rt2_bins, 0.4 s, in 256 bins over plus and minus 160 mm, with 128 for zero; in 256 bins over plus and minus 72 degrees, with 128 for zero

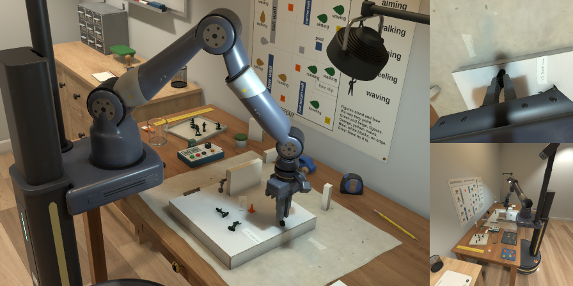R 368 -380 87, -1 0 -100, -100 -8 1, 12. Base. Camera -451 -1126 861, 54 71 -45, 80 -60 2

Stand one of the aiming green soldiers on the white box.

0 128 129 124 128 127 128 208 128 128 128
